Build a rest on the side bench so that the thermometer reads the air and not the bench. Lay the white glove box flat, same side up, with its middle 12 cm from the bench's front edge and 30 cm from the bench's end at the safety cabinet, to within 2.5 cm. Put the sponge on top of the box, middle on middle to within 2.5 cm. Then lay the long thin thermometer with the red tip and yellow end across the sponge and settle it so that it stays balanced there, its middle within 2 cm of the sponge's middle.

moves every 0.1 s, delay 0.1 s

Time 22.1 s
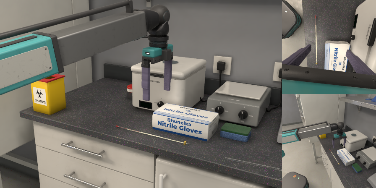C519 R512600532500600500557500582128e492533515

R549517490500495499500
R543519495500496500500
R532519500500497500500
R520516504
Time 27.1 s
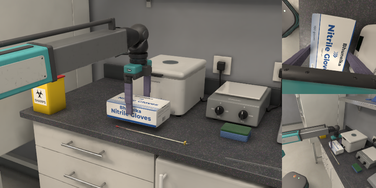C519 R490616543500600500549500587120e477548523

R452499521
R452499521
R453498521
R452498521
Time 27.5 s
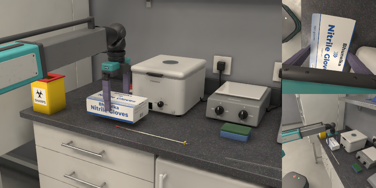C519 R469616553500600500549500587120e458548530

R453499520
R458504518
R465508515
R479512509
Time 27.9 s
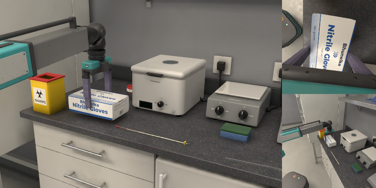C519 R451618561500600500549500587120e441549538

R492513504
R498510501
R500506500
hold
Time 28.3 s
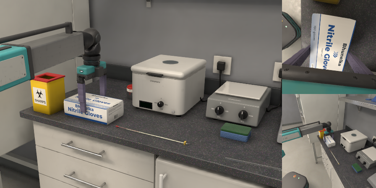C519 R447623563500600500549500587120e437553540

R500500500
hold
hold
R500501500500500500510
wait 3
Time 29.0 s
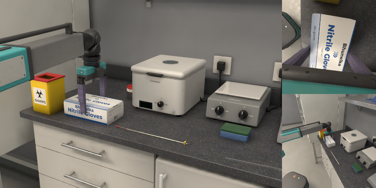C519 R447623562500600500549500587122e437554540

hold
hold
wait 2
R500491500
R500482500
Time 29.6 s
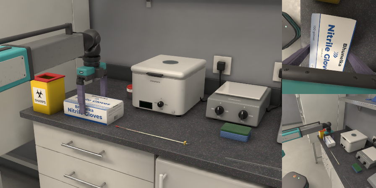C519 R447623562500600500549500587128e437553540

R501475499
R505473498500501500500
R520477493500503501500
R535483487501506501500
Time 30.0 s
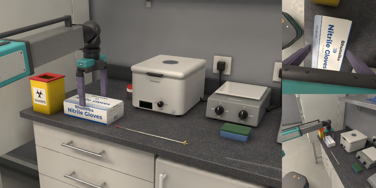C519 R448614562500600500550500587128e438546539

R546491482502510502500
R550495481502513503487
R551498482502516503500
R551499482503517503500
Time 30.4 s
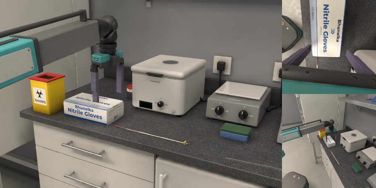C519 R465609555497600502561500579128e455542532

R550500482504518503500
R548500482504518503500
R546501484503518503500
R545501485504518502500
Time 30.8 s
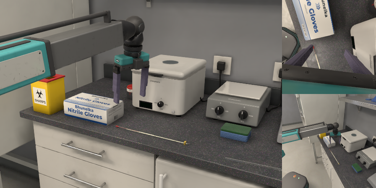C519 R487609548493599509579500561115e476542522

R544501485504519502500
R543501485504519502500
R542501486504518501500
R542501486505518501500
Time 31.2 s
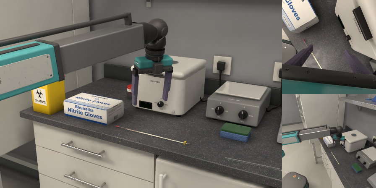C519 R505609541493598516593501537115e493543512

R542501485505518501500
R543501485505518500500
R544501486505518500500
R545501485505519500500
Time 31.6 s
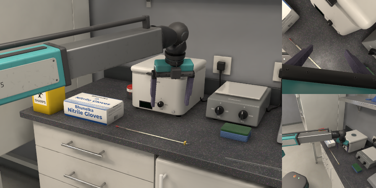C519 R524610535497597525599500511115e506544502

R547501484505519499500
R548501483504518499500
R550501483504518499500
R552502483505518498500
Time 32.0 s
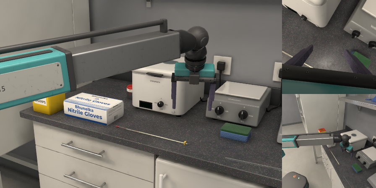C519 R543611528505595531599501484115e519546492

R554505481504517498500
R552507481504515498500
R548511483503512498500
R541514485502510498500
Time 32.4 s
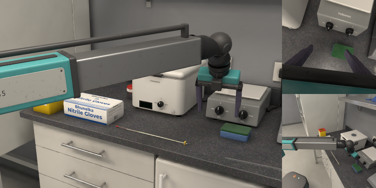C519 R566612520515593535592501460115e534549483

R528514490501507499500
R515513494501503499500
R505509498
hold
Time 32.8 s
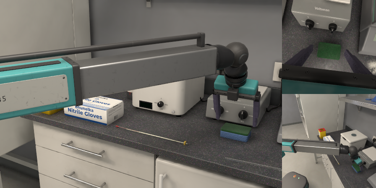C519 R579618516520591536587501451115e543555479

hold
hold
hold
R500505501
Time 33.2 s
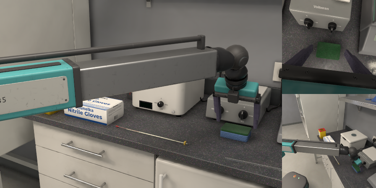C519 R579619515520591536587500451115e542556479

R501510502
R501514502
R500515501
R500514500
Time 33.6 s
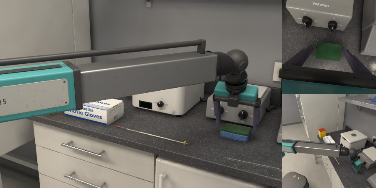C519 R579624516520591536587500451115e543559479

R500511500
R500506500
hold
hold
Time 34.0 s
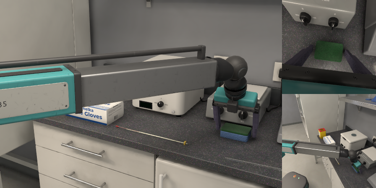C519 R579627516520591536587500451115e543563479

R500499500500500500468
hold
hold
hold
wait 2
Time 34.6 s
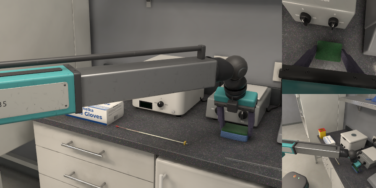C519 R579627516520591536587500451085e543563479

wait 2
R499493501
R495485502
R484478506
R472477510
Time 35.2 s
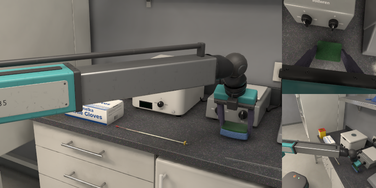C519 R578624516520591536587500451084e542560480

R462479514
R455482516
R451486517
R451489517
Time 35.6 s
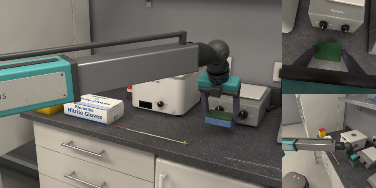C519 R563615522520591536587500451093e528553484

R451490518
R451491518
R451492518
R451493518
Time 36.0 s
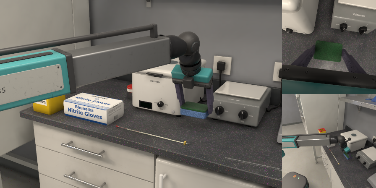C519 R542611529520591536587500451094e508549489

R450494518
R450494518
R451494517
R451494517
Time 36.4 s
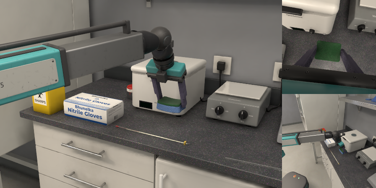C519 R521608537520591536587500451084e488547495

R450495518
R450495518
R450496518
R450496518
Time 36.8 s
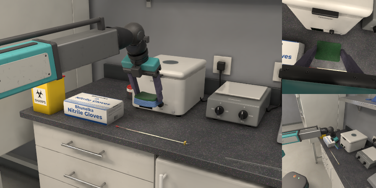C519 R500606544520591536587500451084e469545501

R451496518
R451496518
R450497518
R450498518
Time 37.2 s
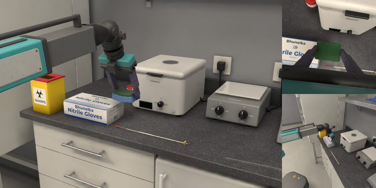C519 R479604552520591536587500451084e451543506

R450500518
R451502518
R455505516
R463508513
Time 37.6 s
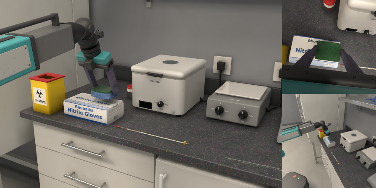C519 R458604559520591536587500451084e432543512

R477511508
R490513504
R498511501
R500508500
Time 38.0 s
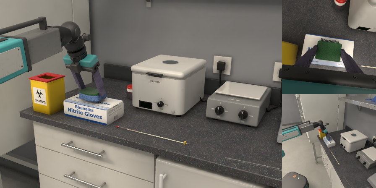C519 R447608563520591536587500451084e423547515

R500504500
hold
hold
R500500500500500500528
hold
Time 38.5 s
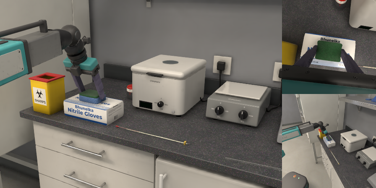C519 R447611563520591536587500451084e423549515

hold
hold
hold
hold
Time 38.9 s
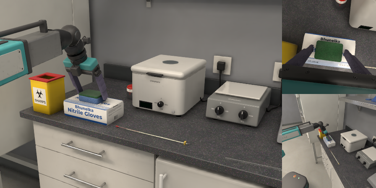C519 R447611563520591536587500451112e423549515

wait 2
R500492500
R502484499
R507478495499501500500
R513478490499504501500
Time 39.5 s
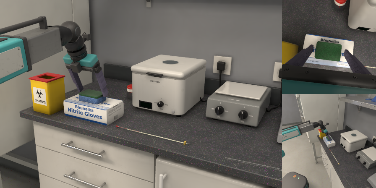C519 R448606563520591536587500451112e423546515

R523484482498509501500
R530493476497514502460
R531499475496517503460
R528502477496518503460
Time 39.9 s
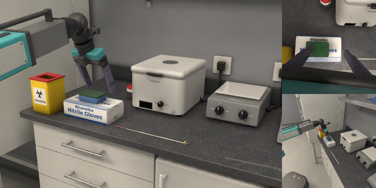C519 R458601554523593529578500438112e429540512

R525503479496518503500
R523503480497518503500
R522503481497517503460
R521504481497517504460
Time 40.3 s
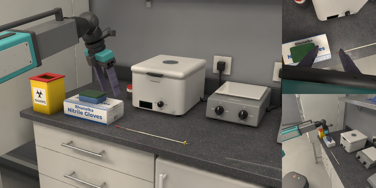C519 R468602545524595519559500420072e438539511

R520504482497518504460
R520504483497518504460
R519504484498517504460
R519504484499517504460
